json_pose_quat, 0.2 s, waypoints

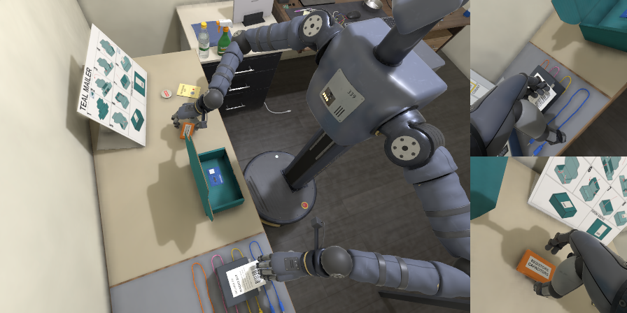R 527 -281 869, 0 0 -100, 84 -54 0, 64, tips 15 8 124, 24 87 125, 6 87 125, -10 40 66, -22 39 59. L 452 342 942, -1 1 -100, -93 37 1, 83, tips 15 2 125, 21 -96 125, 4 -96 125, -12 -97 122, -27 -97 106. Base. Camera 669 267 1747, -28 -35 -90, -90 42 12
{"right": {"position": [0.527, -0.281, 0.869], "rotation": [0.000, -0.877, -0.480, 0.000], "gripper": 0.064, "thumb": [0.015, 0.008, 0.124], "index": [0.024, 0.087, 0.125], "middle": [0.006, 0.087, 0.125], "ring": [-0.010, 0.040, 0.066], "little": [-0.022, 0.039, 0.059]}, "left": {"position": [0.452, 0.342, 0.942], "rotation": [0.000, 0.563, -0.826, -0.008], "gripper": 0.083, "thumb": [0.015, 0.002, 0.125], "index": [0.021, -0.096, 0.125], "middle": [0.004, -0.096, 0.125], "ring": [-0.012, -0.097, 0.122], "little": [-0.027, -0.097, 0.106]}, "base": [0.000, 0.000, 0.000]}

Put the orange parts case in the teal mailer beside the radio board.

{"right": {"position": [0.527, -0.282, 0.861], "gripper": 0.067, "thumb": [0.015, 0.006, 0.124], "middle": [0.006, 0.088, 0.125], "little": [-0.021, 0.039, 0.059]}, "left": {"thumb": [0.015, 0.003, 0.125]}}
